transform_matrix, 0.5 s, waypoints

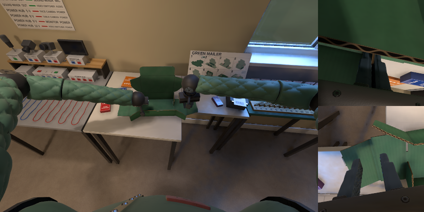R 670 -180 113, 14 -12 -98, -3 99 -12, 29. L 768 123 34, 60 2 -80, -4 100 0, 2. Base. Head 0 50. Camera 139 -1 753, 64 0 -77, 0 -100 0
right matrix: -0.990 -0.030 0.141 0.670 -0.047 0.992 -0.118 -0.180 -0.136 -0.123 -0.983 0.113; gripper: 0.029
left matrix: -0.802 -0.043 0.596 0.768 -0.035 0.999 0.024 0.123 -0.597 -0.002 -0.803 0.034; gripper: 0.002
base: 0.000 0.000 0.000
head: -0.002 0.872

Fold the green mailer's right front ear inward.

right matrix: -0.952 -0.056 0.302 0.621 -0.013 0.990 0.143 -0.134 -0.307 0.132 -0.943 0.063; gripper: 0.000
left matrix: -0.805 -0.043 0.592 0.768 -0.036 0.999 0.023 0.123 -0.592 -0.003 -0.806 0.028; gripper: 0.000
